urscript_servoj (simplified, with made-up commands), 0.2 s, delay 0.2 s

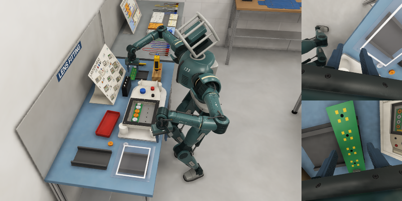R joints 103 83 -115 105 -92 79 -44, 387 -442 41, 0 0 -100, 92 -40 0, 66. L joints 117 79 -107 104 98 -98 -66, 399 422 173, 1 -1 -100, 100 -1 1, 38. Torso joints 379. Base. Camera 684 1334 1364, -18 -71 -68, -97 26 -2
right: servoj([1.8045, 1.4466, -2.0011, 1.8378, -1.5981, 1.3728, -0.7719])
right: rq_move(103)
left: servoj([2.0482, 1.3869, -1.8650, 1.8220, 1.7047, -1.7053, -1.1454])
left: rq_move(167)
set_torso([0.379])
set_base([0.000, 0.000, 0.0000])

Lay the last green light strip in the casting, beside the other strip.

right: servoj([1.7661, 1.4365, -2.0157, 1.8257, -1.6125, 1.3204, -0.7711])
set_base([0.000, 0.000, 0.0002])
